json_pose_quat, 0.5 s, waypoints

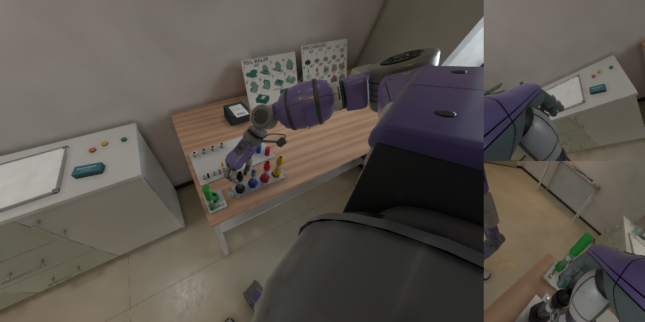R 342 -284 100, 0 0 -100, 16 99 0, 30, tips 15 24 124, 24 69 125, 6 69 125, -10 41 66. L 446 264 445, 0 0 -100, -100 0 0, 96, tips 15 12 123, 21 -106 124, 4 -106 125, -13 -107 122. Base. Head -45 50. Camera 102 -55 578, 45 -45 -77, -71 -71 0
{"right": {"position": [0.342, -0.284, 0.100], "rotation": [0.000, 0.078, 0.997, -0.002], "gripper": 0.030, "thumb": [0.015, 0.024, 0.124], "index": [0.024, 0.069, 0.125], "middle": [0.006, 0.069, 0.125], "ring": [-0.010, 0.041, 0.066]}, "left": {"position": [0.446, 0.264, 0.445], "rotation": [0.001, -0.707, 0.707, -0.001], "gripper": 0.096, "thumb": [0.015, 0.012, 0.123], "index": [0.021, -0.106, 0.124], "middle": [0.004, -0.106, 0.125], "ring": [-0.013, -0.107, 0.122]}, "base": [0.000, 0.000, 0.000], "head": [-0.785, 0.873]}

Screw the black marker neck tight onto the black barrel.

{"right": {"position": [0.342, -0.283, 0.101], "rotation": [0.000, -0.433, 0.902, -0.001], "ring": [-0.010, 0.041, 0.065]}, "left": {"position": [0.447, 0.265, 0.445]}}
